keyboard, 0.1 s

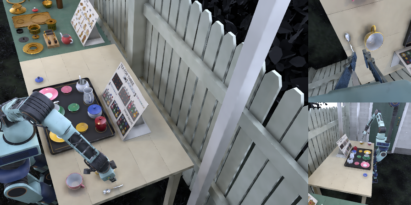R -99 1341 801, 18 94 30, -46 -19 87, 26. Base. Camera 1443, 6 70 71, 100 -9 0

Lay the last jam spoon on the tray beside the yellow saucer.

> d2 f10 s10
